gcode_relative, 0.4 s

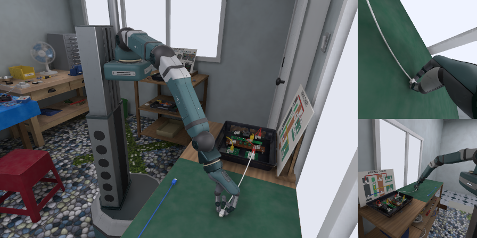R 505 -573 796, -15 -28 -95, 88 -48 0, 1, tips 15 35 125, 16 59 125, 7 43 72. Base. Camera 376 -1080 1358, -4 91 -42, 100 6 2

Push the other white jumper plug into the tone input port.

G91 G1 X5.3 Y-1.0 Z-1.1 A-12.6 B6.2 C12.4 S0.0
M100 (thumb) 0.6 0.5 -0.9
